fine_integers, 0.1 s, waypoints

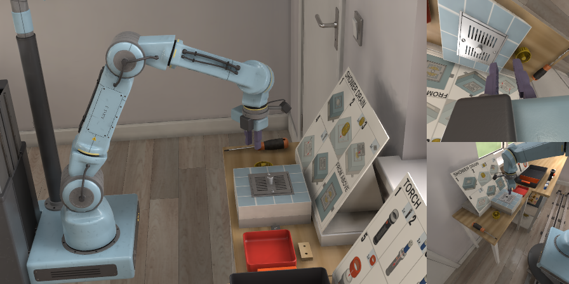R 543 -11 178, -1 0 -100, -61 79 0, 24. Base. Camera 404 -1583 1078, 1 87 -49, 100 -5 -5
54267,-1095,17799,10145,-29682,-52,2411,0,0,0

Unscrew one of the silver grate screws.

55837,-1089,15780,3344,-31280,-30,2302,8,7,0
